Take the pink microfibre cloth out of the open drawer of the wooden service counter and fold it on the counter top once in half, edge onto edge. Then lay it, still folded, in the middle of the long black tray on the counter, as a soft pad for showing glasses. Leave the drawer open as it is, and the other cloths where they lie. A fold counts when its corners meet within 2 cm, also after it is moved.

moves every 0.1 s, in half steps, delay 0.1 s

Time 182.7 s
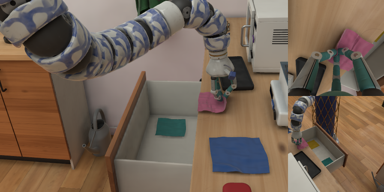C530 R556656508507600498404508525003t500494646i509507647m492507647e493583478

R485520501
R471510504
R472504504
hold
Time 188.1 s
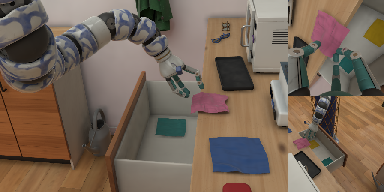C530 R525651515549587490415550516032t500448647i509505647m492505647e436592484

R488534499496496479500
R486544499495496474500
R487552501
R492558498499498487500
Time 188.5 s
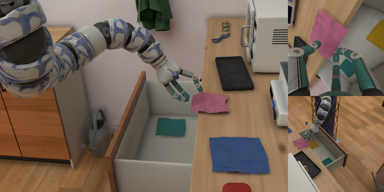C530 R524657515559580489421559514032t500448647i509505647m492505647e431599480

R501558496
R507554495
R522538494
R532520493
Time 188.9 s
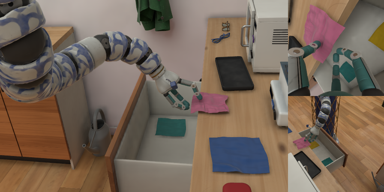C530 R525665514560579489422561513032t500448647i509505647m492505647e433604478

R539502492
R534486493
R524474495
R511464498
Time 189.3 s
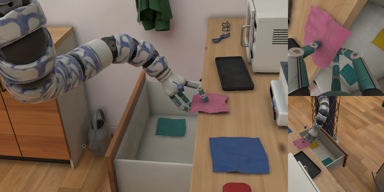C530 R531665513560579489422561513032t500448647i509505647m492505647e437604478

R502458498e494476511
R498460500
R498470500
hold
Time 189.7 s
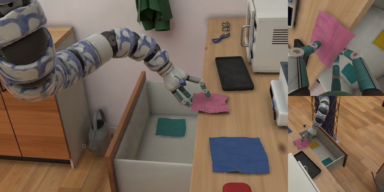C530 R531659513560579490422561513032t500448647i509505647m492505647e436601480

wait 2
R498496500
hold
Rt500511500
Rt500517502
